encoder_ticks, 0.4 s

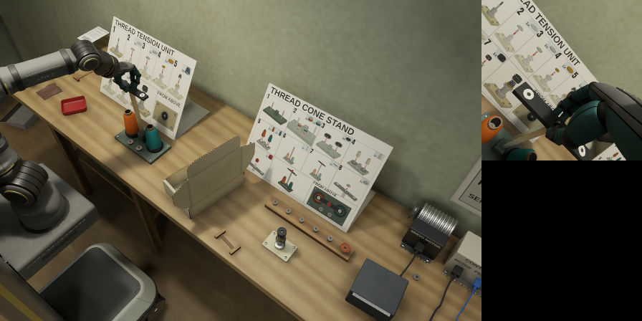R joints 57 -17 42 106 24 51 -22, 462 -18 259, 2 -1 -100, 100 1 2, 17, tips 13 25 104, 19 55 105, 5 54 105. Torso joints 469. Base. Camera -97 -901 1108, 49 39 -78, 62 -78 0
2699,1858,2529,3249,2321,2623,1795,17,13,25,104,19,55,105,5,54,105,469,0,0,2048

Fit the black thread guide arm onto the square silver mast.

2695,1860,2529,3268,2323,2604,1790,2,13,37,100,19,49,103,5,47,102,469,0,0,2048
